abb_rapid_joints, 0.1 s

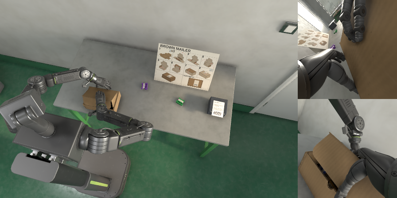R joints 36 39 -85 122 -16 -55 80, 407 1 892, 28 28 -92, 85 37 38, 81, tips 7 -23 97, 17 92 103, 3 92 105, -10 90 102, -23 83 88. L joints 61 24 -89 70 99 -44 -53, 523 19 842, 0 0 -100, -9 100 0, 81, tips 12 10 103, 18 -81 106, 3 -89 105, -11 -90 102, -23 -88 85. Torso joints 801. Base. Camera -86 -519 2237, 39 12 -91, 24 -97 -3
T_ROB_R: MoveAbsJ [35.9,38.8,-84.9,121.9,-15.8,-55.3,79.6], vmax, fine, tool0;
T_ROB_R: g_MoveTo 80.6;
T_ROB_R: Set_thumb [7.2,-23.0,96.7];
T_ROB_R: Set_index [17.4,92.2,103.0];
T_ROB_R: Set_middle [3.2,91.6,104.5];
T_ROB_R: Set_ring [-10.4,90.3,102.0];
T_ROB_R: Set_little [-22.9,83.1,87.6];
T_ROB_L: MoveAbsJ [61.4,23.8,-88.8,70.0,98.6,-44.2,-52.5], vmax, fine, tool0;
T_ROB_L: g_MoveTo 80.6;
T_ROB_L: Set_thumb [12.5,10.4,103.3];
T_ROB_L: Set_index [17.9,-81.0,106.1];
T_ROB_L: Set_middle [3.4,-89.4,105.4];
T_ROB_L: Set_ring [-10.7,-89.6,101.9];
T_ROB_L: Set_little [-23.2,-88.4,85.2];
Set_torso [800.8];
Set_base [0.0,0.0,0.0];

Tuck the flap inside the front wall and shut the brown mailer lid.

T_ROB_R: MoveAbsJ [39.2,38.0,-85.0,121.3,-7.3,-56.8,76.4], vmax, fine, tool0;
T_ROB_R: Set_thumb [1.2,-22.0,95.7];
T_ROB_R: Set_index [18.4,85.9,106.1];
T_ROB_R: Set_middle [3.3,88.2,106.5];
T_ROB_R: Set_ring [-10.3,90.3,102.0];
T_ROB_R: Set_little [-23.0,83.1,87.6];
T_ROB_L: MoveAbsJ [61.4,23.9,-88.9,70.2,98.5,-44.3,-52.6], vmax, fine, tool0;
T_ROB_L: g_MoveTo 80.2;
T_ROB_L: Set_thumb [12.8,10.3,103.6];
T_ROB_L: Set_index [19.9,-80.3,106.6];
T_ROB_L: Set_middle [3.4,-89.6,105.3];
T_ROB_L: Set_ring [-10.6,-89.8,101.9];
Set_base [0.1,0.0,0.0];
